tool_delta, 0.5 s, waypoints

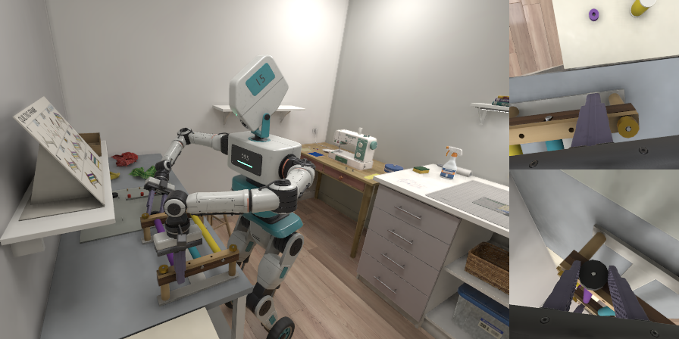R -397 610 981, 9 57 -82, 75 51 43, 46. L -189 611 628, 1 100 -2, -86 0 -52, 0. Base. Camera 709, 2 35 94, 100 -7 0

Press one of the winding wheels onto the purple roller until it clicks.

R491501511500499500491 L487501500500498501501 B500500500
